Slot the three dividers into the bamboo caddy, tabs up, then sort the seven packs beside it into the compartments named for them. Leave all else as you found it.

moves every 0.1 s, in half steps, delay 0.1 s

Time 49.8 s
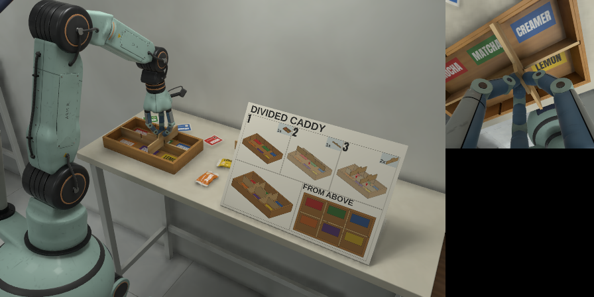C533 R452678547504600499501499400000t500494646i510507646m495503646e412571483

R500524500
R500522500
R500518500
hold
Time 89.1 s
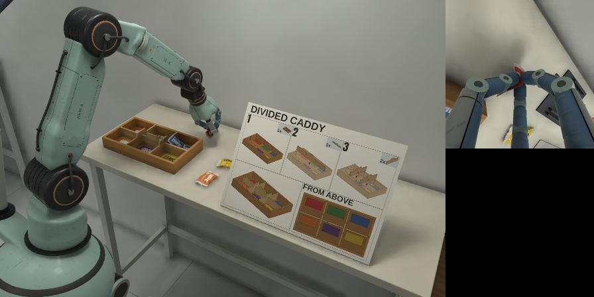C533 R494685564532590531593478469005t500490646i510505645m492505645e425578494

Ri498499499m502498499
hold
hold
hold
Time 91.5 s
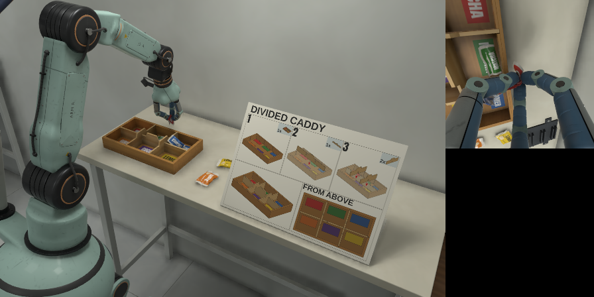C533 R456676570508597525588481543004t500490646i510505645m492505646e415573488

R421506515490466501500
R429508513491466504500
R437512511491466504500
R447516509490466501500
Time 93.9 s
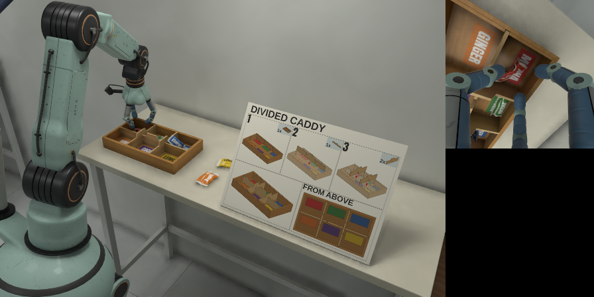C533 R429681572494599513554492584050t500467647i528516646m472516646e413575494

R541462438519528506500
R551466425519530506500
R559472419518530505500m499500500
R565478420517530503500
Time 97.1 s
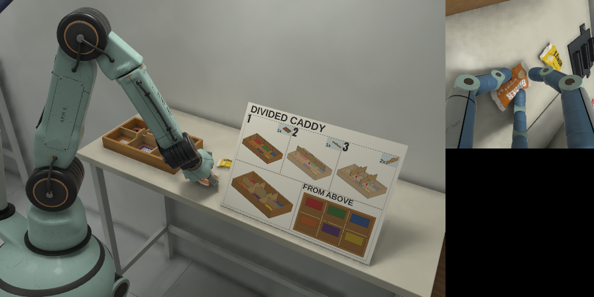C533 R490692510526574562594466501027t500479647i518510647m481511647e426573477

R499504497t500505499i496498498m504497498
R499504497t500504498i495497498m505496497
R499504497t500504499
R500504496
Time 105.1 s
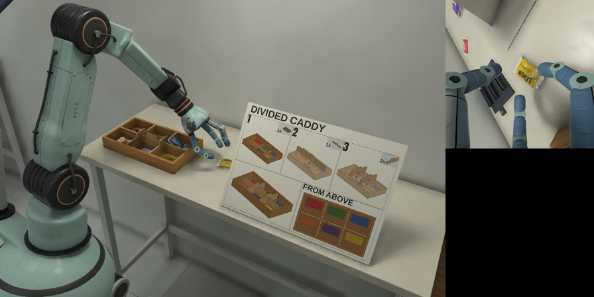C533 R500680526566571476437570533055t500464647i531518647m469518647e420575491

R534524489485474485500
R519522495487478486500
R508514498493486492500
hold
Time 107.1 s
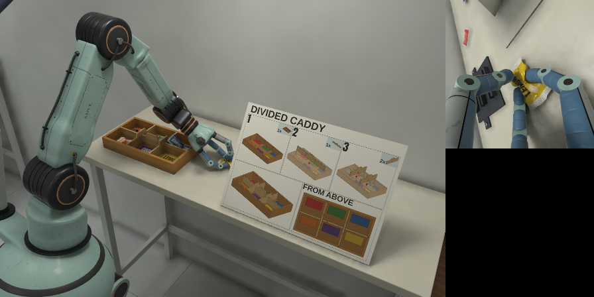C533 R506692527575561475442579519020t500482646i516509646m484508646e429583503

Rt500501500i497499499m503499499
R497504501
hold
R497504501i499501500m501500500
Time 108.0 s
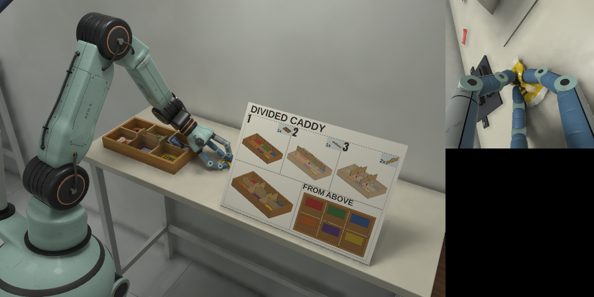C533 R506693528575561475442579519015t500484646i514506645m486506645e429584504

Rt500501500
hold
hold
Rt500501500i498501499
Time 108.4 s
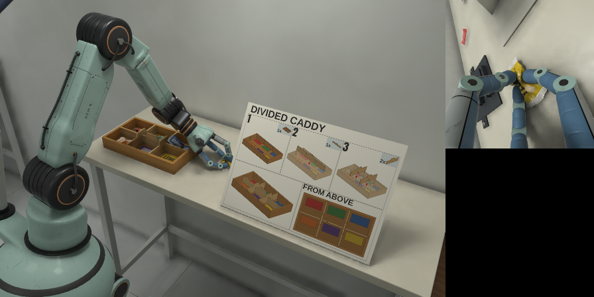C533 R505693528575562475442579519013t500485645i513506645m487506645e429584504

Rm502500500
R500498500
R500492500m502500500
R500482500i498500500
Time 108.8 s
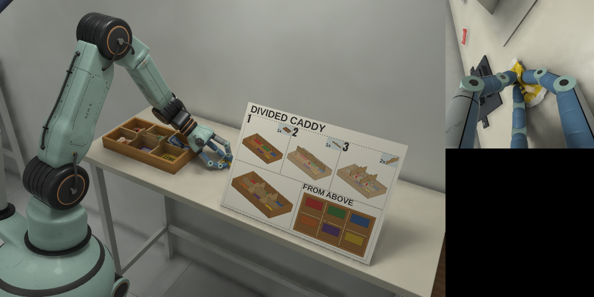C533 R506693528575562475442579519012t500486645i513506645m487506645e429584504

R500472500m502500499
R500466500t500499501i500501501m501501500
R501466498t500501500i498500499m503499499
R502470501
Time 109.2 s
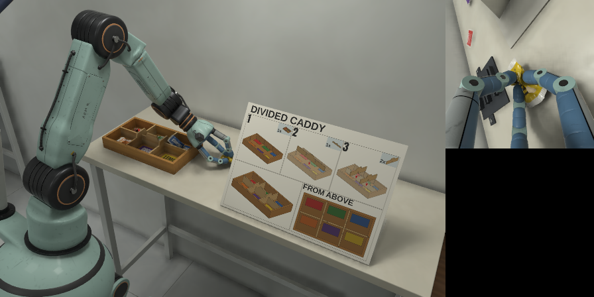C533 R505687528575562475442579519012t500486646i513507646m488506645e426580500

R500482500t500499501i501501501m498502501
R500494500t500498501
Ri502501502m497503502
Rm499501501
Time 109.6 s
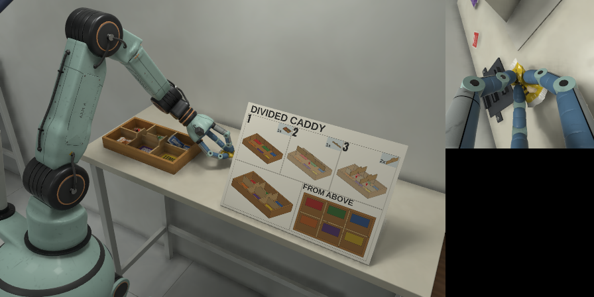C533 R505684528575562475442579519014t500485646i513508646m487507646e425579498

Ri499500500
Ri499500499
hold
hold
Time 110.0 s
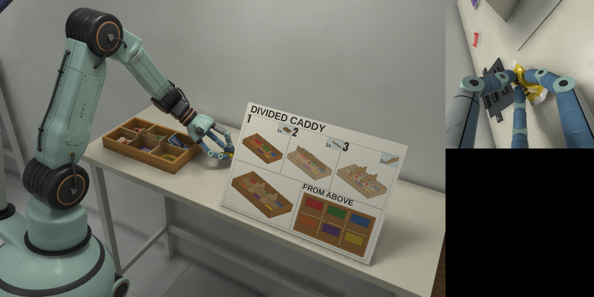C533 R506684528575562475442579519016t500485647i514508647m486509647e425579498

hold
R495486502502504508500
R484472500506506517500
R463462500511508522500
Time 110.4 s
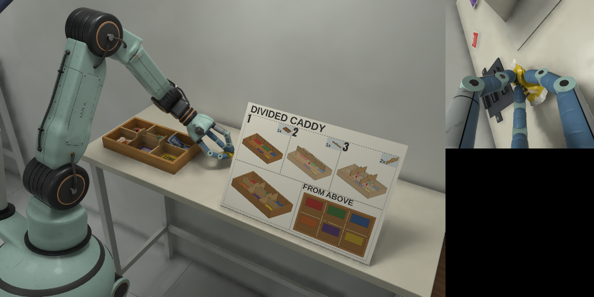C533 R505682528572565475439576521016t500485647i514508646m486508647e423578496

R442462502513510526500
R421466506512510527500
R412472506512510527500
R408480506512510527500
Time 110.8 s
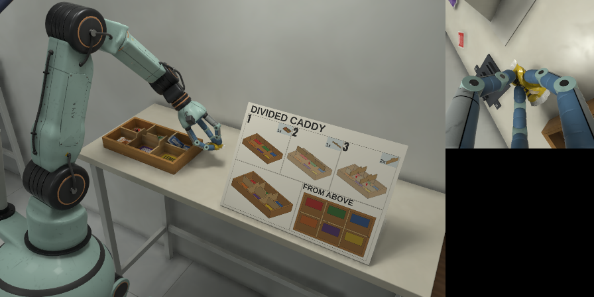C533 R490675529557579477428562532016t500485647i514508646m486508647e415572485

R404486504512510527500
R404494504511510529500
R411504503513510530500
R429516504513510530500
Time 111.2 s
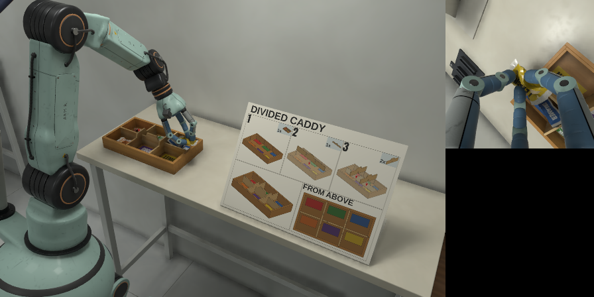C533 R472673529542589481421546541016t500485647i514508646m486508647e410570479

R449528501511510529500
R472536501508508523500
R490540501505504512500
R498538499502502505500
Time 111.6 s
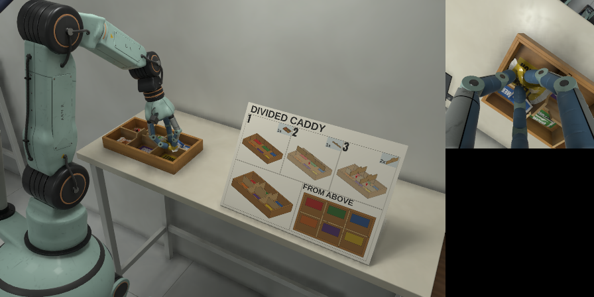C533 R460678530523596486417526550016t500485647i514508646m486508647e409569477

R501532498t500494500i505503500m495502499
R500518500t500490500i508504500m493504499
Rt500495500i505502500m496502500
R500496500t500492500i508504500m492505500
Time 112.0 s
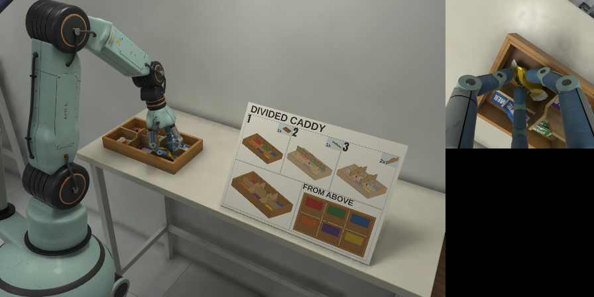C533 R460685530520597487417524551025t500479647i517510646m483510646e411570480

R500492500m494503500
R500490500t500494500i506504500m494503500
R500492500
hold
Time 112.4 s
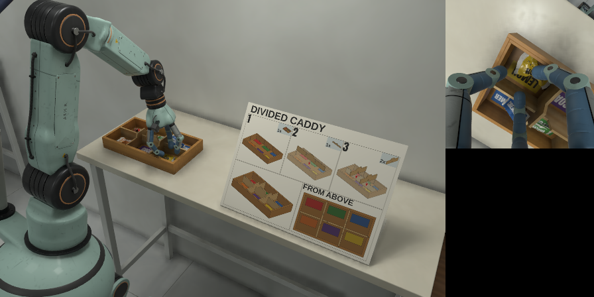C533 R460683530520597487417524551042t500471647i525514646m475514646e411570479

R500498500
hold
hold
R500486504502496505500t500505500i496498500m504498500
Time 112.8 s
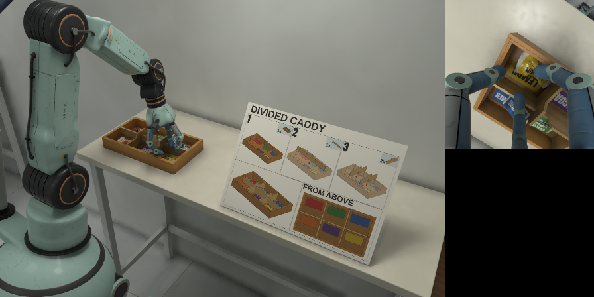C533 R460683530520597487417524551044t500470647i526515646m474515646e411570479

R501470510503490511500
R503468515504488514500t500505500i496498500m504498500
R503474523504488514500t500505500i496498500m504498500
R503482531504488514500t500505500i496498500m504498500
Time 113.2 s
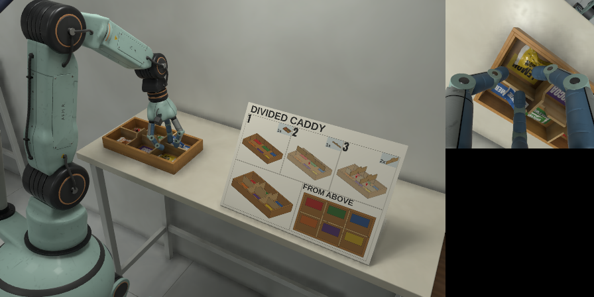C533 R460678532515598490413518546036t500475647i523513646m477513647e410570478

R505486537504490514500t500505500i496498500m504498500
R505490537503490515500t500505500i496497500m504498500
R505496537503488515500t500505500i496497500m504498500
R504500539504488514500t500505500i496497500m504498500
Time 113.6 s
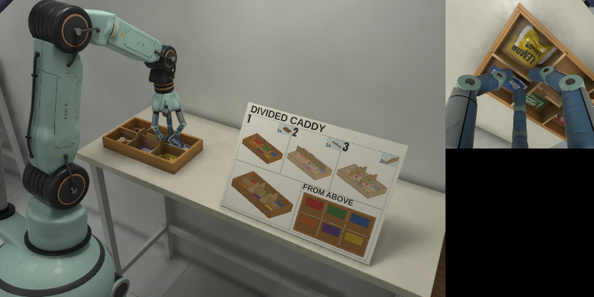C533 R460675541503600493408506538023t500482647i518510646m482510647e414571484

R504504539504488514500t500505500i496498500m504497500
R504508534504488514500t500505500i496498500m504497500
R503512527504490514500t500504500i496498500m504497500
R504514518504490514500i496498500m505498500
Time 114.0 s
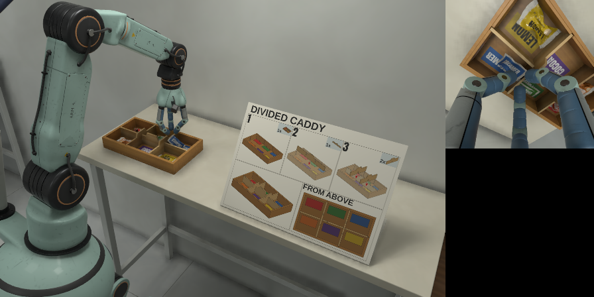C533 R461675548495600495405497531014t500488647i514508647m486508647e418574489

R502520513504490514500m502499500
R503528506502492508500t500504498i496497497m505498497
R503534502t500500499i498499500m502499500
R505532498t500499500
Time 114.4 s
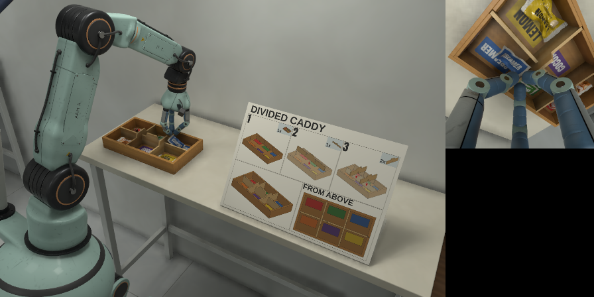C533 R461681551486599497404487523003t500492646i509505645m491505646e423577494

R506524497t500499501i501501501m499500501
R511520497t500505499i495497497m505497497
R514520496t500500501i499499500m500499500
R516518495i500500501m499500501
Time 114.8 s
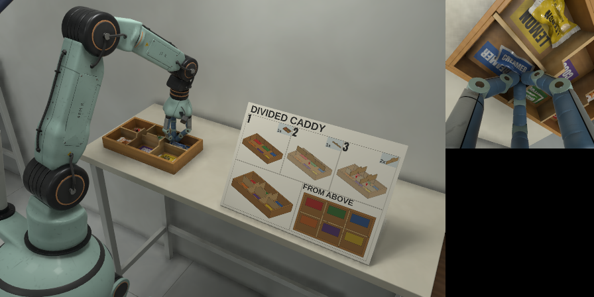C533 R463686550486599497404487523001t500492646i508505645m493504646e425578496

R516516495
R517514494t500499500
R517512494
R516508493
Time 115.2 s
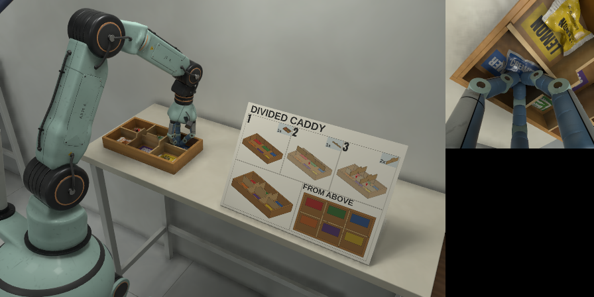C533 R466689549486599497404487523004t500491647i509505647m491505647e427580497

R514504492
R507492495
R503478499
R497462501
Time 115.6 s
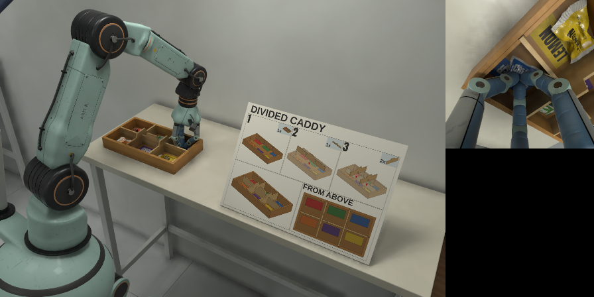C533 R469690548486599497404487523004t500490647i509505647m491505647e428580497

R492450502t500494500i505503500m495503500
R489446503t500488500i510506500m490506500
R489448503
R495468502i507504500
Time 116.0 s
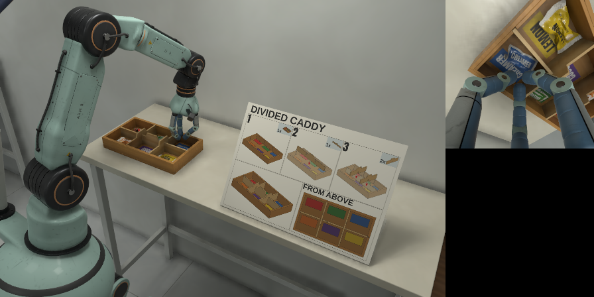C533 R467678548487599497404488523018t500482647i514508647m485508647e423577493

Rm497502500
R500500500
hold
hold
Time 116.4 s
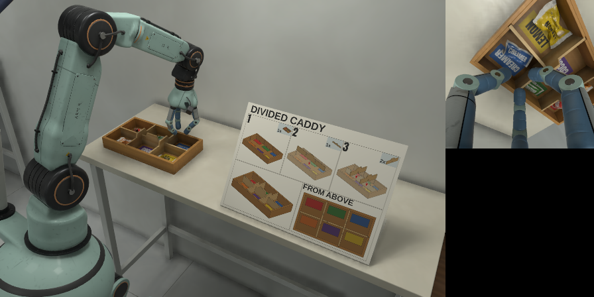C533 R467676548486599497404488523028t500478647i519511647m481511647e423576492

R499494502e500492500
R499480502e498482499
R502468501e499468497
R502458501e499460497
R502448501e497456496
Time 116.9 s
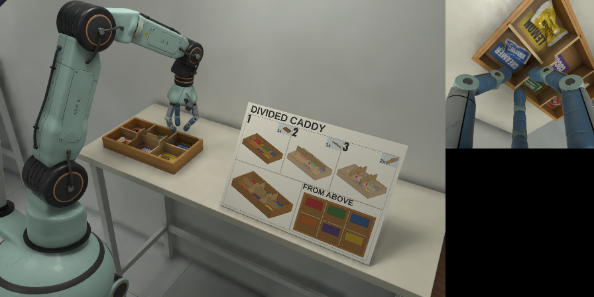C533 R467672548486599497404488523028t500478647i519511647m481511647e423573492

R500450500e497458496
R500456500e497458496
R500460500e498458499
R502456501e499456497
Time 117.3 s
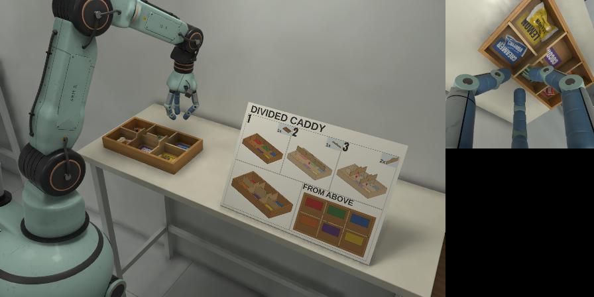C533 R467660549487599497404488523028t500478647i519511647m481511647e422561492

R502454501502500501500e499456497
R500458500e498456499
R500460500e500456500
R501458503e502454501
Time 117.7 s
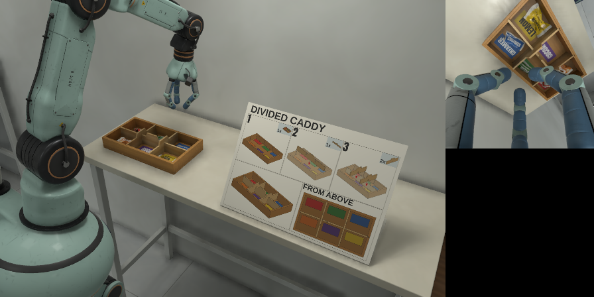C533 R467650549486599498404487523028t500478647i519511647m481511647e422552492

R501458503e501452503
R500458500e501450503
R500462500e503450504
R500470500e506450506
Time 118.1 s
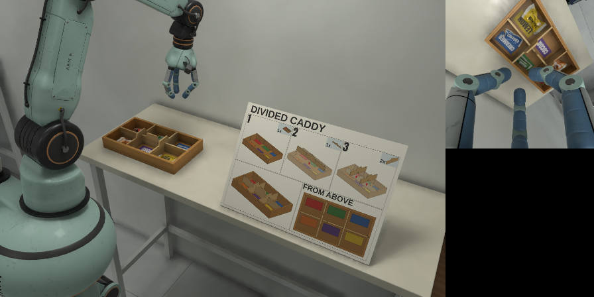C533 R467641549486599498404487523028t500478647i519511647m481511647e423541492

R499486497498500499500e505462507
hold
hold
hold
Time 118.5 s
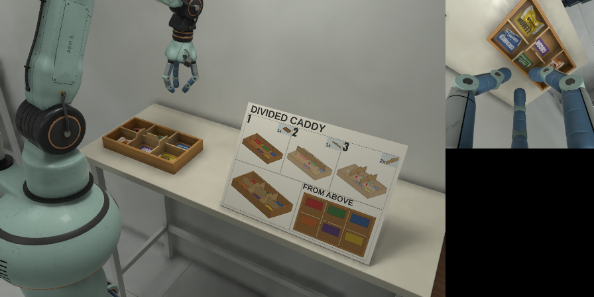C533 R467638549486599497404488523028t500478647i519511647m481511647e424536493

R498494499
hold
hold
B500497501
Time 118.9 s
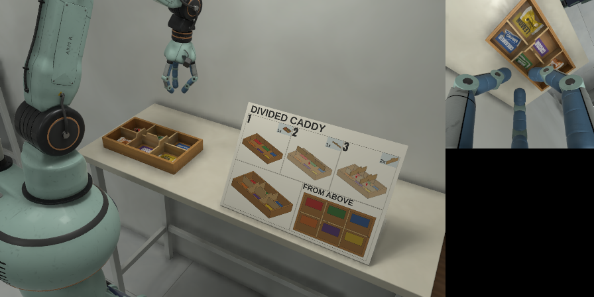C533 R467638548487599497404488523028t500478647i519511647m481511647e424537493

B501493503
B501489505
B502485507
B502480508
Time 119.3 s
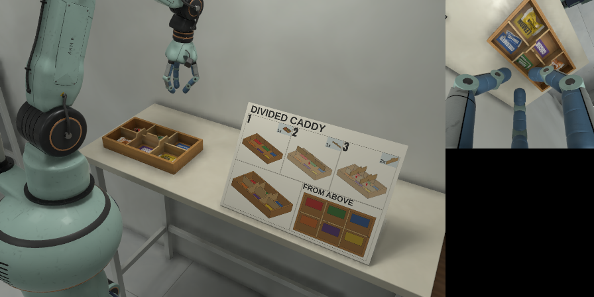C533 R468638548487599497403488523028t500478647i519511647m481511647e426537492

B503476509
B503473511
B504471512
B504468513
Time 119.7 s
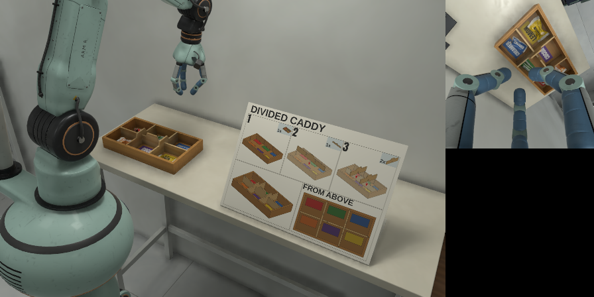C533 R476638544487599497403488519028t500478647i519511647m481511647e436537486

B505466514
B505465515
B505463516
B505462516
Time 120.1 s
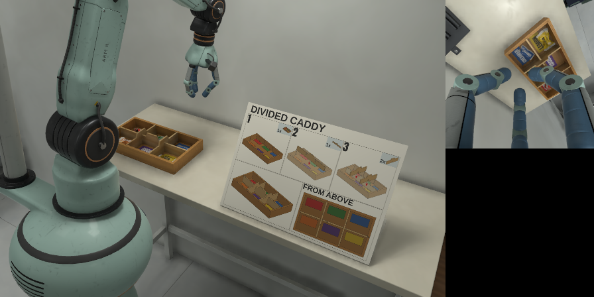C533 R484638540487599496402488516028t500478647i519511647m481511647e446537482

B505461516
B505461516
B505463515
B504465515
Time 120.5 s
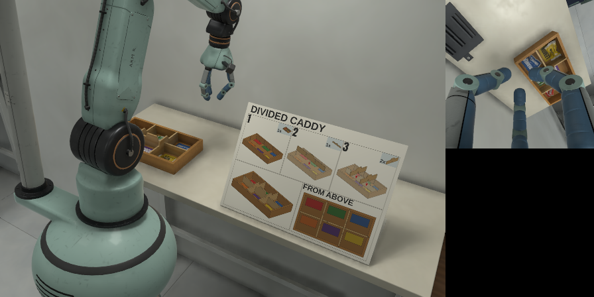C533 R497638535487599496401488510028t500478647i519511647m481511647e463537474

B504467514
B504468513
B504471512
B503474511
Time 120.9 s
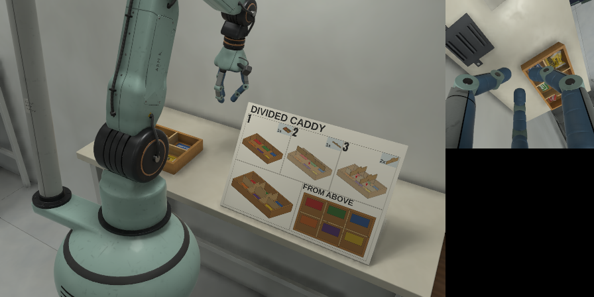C533 R507638532487599495401488506028t500478647i519511647m481511647e475537470

B503477510
R497500500 B503481508
B502485506
B501489505
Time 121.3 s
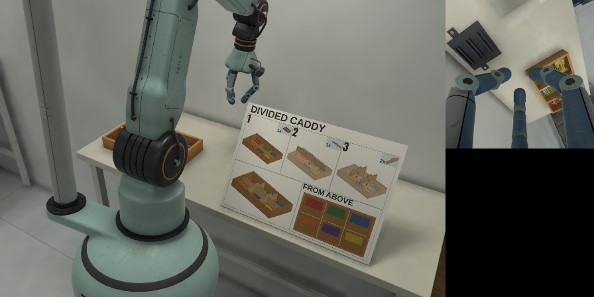C533 R513638530487599495401488504028t500478647i519511647m481511647e482537467

B501493503
hold
hold
hold
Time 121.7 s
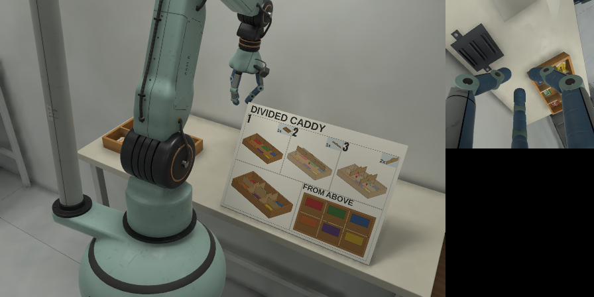C533 R515638530487599495401487503028t500478647i519511647m481511647e484537467

hold
hold
hold
hold
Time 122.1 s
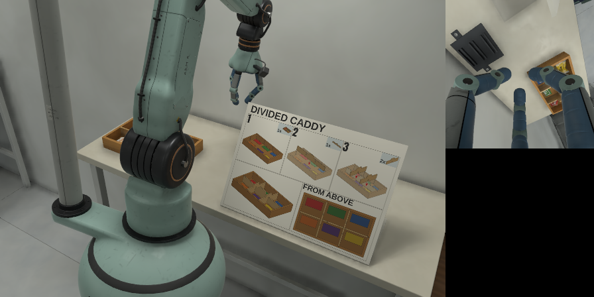C533 R515638530487599495401488503028t500478647i519511647m481511647e484537467

R504482498497494497500t500494500i505502500m495503500
R511464494494488492500t500486500i512507500m488507500
R526452488491482489500
R540450482486478488500
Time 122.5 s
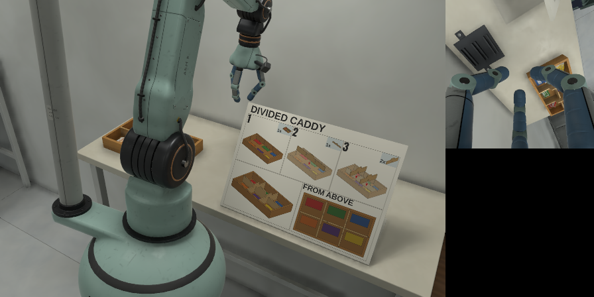C533 R517633529492599491400491497045t500469647i526515647m474515647e483536466

R555454476484476488500
R566462470484474488500
R577474466481474489500
R584484462479472490500
